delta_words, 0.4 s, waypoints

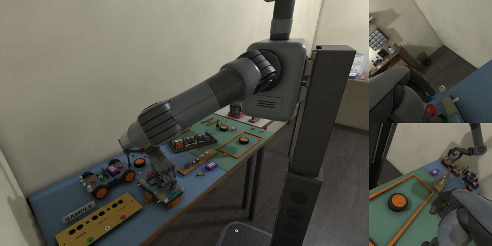R 316 511 1168, 0 100 -1, -59 -1 -80, 31, tips 17 14 109, 27 79 110, 6 44 75, -13 40 67. L -100 549 609, 8 99 -9, -71 12 69, 40, tips 17 -19 124, 26 -76 125, 6 -76 124, -13 -40 67. Base. Camera 632, -1 42 91, 100 4 0

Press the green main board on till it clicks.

R up 1 ccw 1t500500500i500500501m500500500r500500500 L right 3 ccw 6 open 1t500501500i500500500m500500500r500500500 B500500500
